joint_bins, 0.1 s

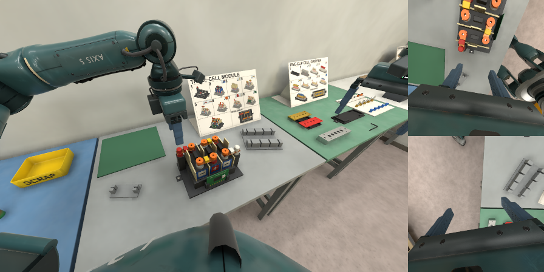R joints 121 63 -101 89 -76 107 -108, 451 -387 297, -1 -1 -100, 71 70 -1, 110. L joints 106 37 -85 110 -73 99 15, 395 116 253, 0 -1 -100, -86 -51 0, 60. Torso joints 409. Base. Camera 113 8 495, 75 8 -66, 10 -99 0

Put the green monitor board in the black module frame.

done
